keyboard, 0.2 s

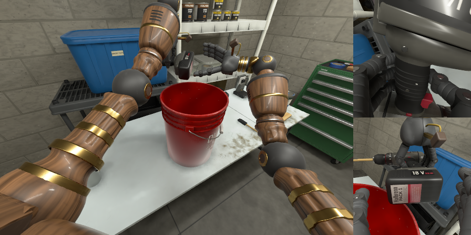R 110 172 611, -92 3 39, 34 -45 83, 126, tips 0 -75 145, 23 74 147, 0 74 147, -23 74 147. L -41 196 695, -6 93 37, -3 37 -93, 37, tips 0 27 145, 23 -26 146, 0 -27 146, -23 -27 146. Head 15 38. Camera 1411, 0 62 79, 100 0 0

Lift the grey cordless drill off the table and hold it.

R> a1 r2 L> d1 r4 k1 e1 l2 x15
